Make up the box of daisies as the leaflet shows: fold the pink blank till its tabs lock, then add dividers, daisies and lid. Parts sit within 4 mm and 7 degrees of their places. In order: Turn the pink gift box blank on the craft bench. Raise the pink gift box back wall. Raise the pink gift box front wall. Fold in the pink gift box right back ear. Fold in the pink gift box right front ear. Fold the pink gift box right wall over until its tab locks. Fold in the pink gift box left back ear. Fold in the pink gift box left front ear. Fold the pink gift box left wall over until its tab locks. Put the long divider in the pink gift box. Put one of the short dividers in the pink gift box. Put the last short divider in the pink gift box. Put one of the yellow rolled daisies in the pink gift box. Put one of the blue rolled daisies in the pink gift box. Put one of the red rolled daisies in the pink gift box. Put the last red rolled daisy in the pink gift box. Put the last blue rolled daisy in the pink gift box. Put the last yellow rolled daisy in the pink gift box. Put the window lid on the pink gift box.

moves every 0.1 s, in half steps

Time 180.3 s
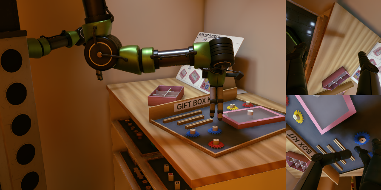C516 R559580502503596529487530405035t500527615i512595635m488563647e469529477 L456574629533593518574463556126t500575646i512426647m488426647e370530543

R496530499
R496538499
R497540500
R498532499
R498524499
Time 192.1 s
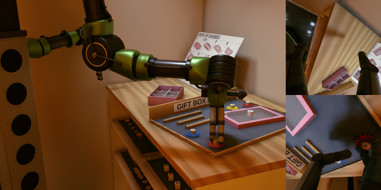C516 R554589477504596529487529405034t500527615i512591637m488566646e470529474 L456574629533593518574463556126t500575646i512426647m488426647e370530543

Ri500495503m500501500
Ri500494503m500501500
Ri500494503
hold
Ri500498502
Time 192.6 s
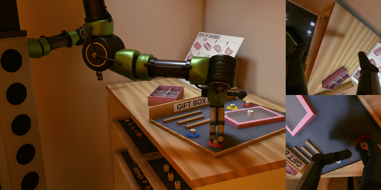C516 R554589477504596529487529405031t500527615i512586640m488565647e470529474 L456574629533593518574463556126t500575646i512426647m488426647e370530543

Ri500498502m500503500
hold
Ri500494503m500504499
Rm500506498
hold
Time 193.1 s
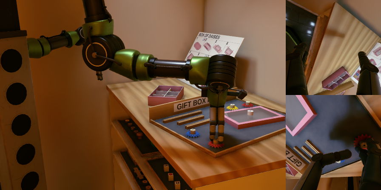C516 R554589477504596529487529405031t500527615i512585641m488565648e470529474 L456574629533593518574463556126t500575646i512426647m488426647e370530543

Ri500497501m500503499
Ri500496502m500505498
R497494500i500494503
R497474500i500495503m500506498
R496446502m500507498
